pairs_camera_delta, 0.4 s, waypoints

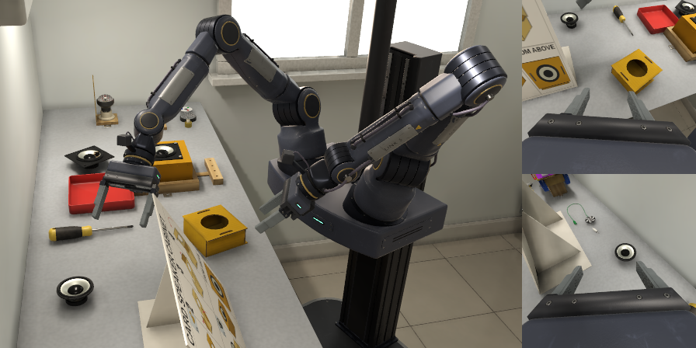R -305 93 1296, -21 90 -39, -97 -15 18, 99. L 6 98 1350, -75 54 39, 12 -46 88, 70. Base. Camera 854, 5 -88 -47

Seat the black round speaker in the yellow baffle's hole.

R: position x=-71 y=+104 z=-33 rotation rx=-1.5 ry=+13.5 rz=+7.6 | L: position x=+0 y=+0 z=+0 | base forward=+0 left=+0 turn_left=+0.0
